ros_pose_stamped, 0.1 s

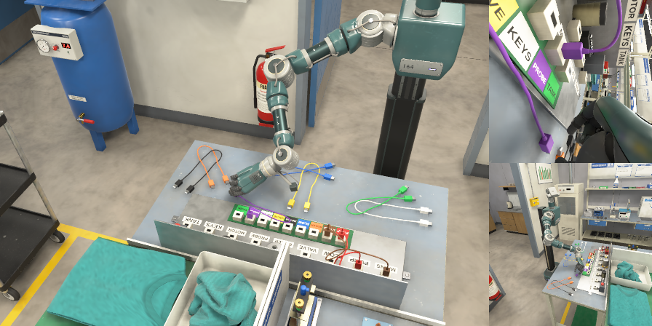R 538 -511 845, -26 -70 -66, 93 -36 1, 21, tips 15 22 124, 15 72 125, 6 44 74, -10 41 66, -21 39 59. Base. Camera 1566 -58 2003, -68 -27 -68, -33 94 -5
pose: {position: {x: 0.5377, y: -0.5106, z: 0.8451}, orientation: {x: 0.752, y: 0.515, z: -0.337, w: 0.235}}
gripper: {position: 0.0212}
thumb: {thumb_x: 0.0154, thumb_y: 0.0216, thumb_z: 0.1241}
index: {index_x: 0.0151, index_y: 0.0720, index_z: 0.1254}
middle: {middle_x: 0.0064, middle_y: 0.0436, middle_z: 0.0742}
ring: {ring_x: -0.0098, ring_y: 0.0406, ring_z: 0.0659}
little: {little_x: -0.0209, little_y: 0.0389, little_z: 0.0594}
base: {forward: 0.0000, left: 0.0000, turn_left: 0.000}

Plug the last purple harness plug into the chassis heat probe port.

pose: {position: {x: 0.5365, y: -0.5115, z: 0.8400}, orientation: {x: 0.754, y: 0.516, z: -0.334, w: 0.233}}
thumb: {thumb_x: 0.0155, thumb_y: 0.0214, thumb_z: 0.1241}
index: {index_x: 0.0150, index_y: 0.0721, index_z: 0.1254}
middle: {middle_x: 0.0062, middle_y: 0.0440, middle_z: 0.0741}
ring: {ring_x: -0.0097, ring_y: 0.0402, ring_z: 0.0653}
little: {little_x: -0.0206, little_y: 0.0390, little_z: 0.0595}
base: {forward: 0.0000, left: 0.0001, turn_left: 0.000}
